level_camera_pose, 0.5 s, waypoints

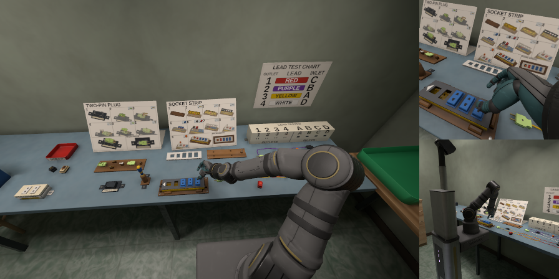R -53 624 435, -59 81 -3, -4 1 100, 24, tips 13 14 104, 13 64 105, 5 36 62. Base. Camera 725, 0 68 73, 100 0 0
R487656359441581497496501600024t500500500i500500500m500500500 B500500500

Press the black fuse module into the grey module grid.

R465642366442581507513500599021t500501501i500499501m500500501
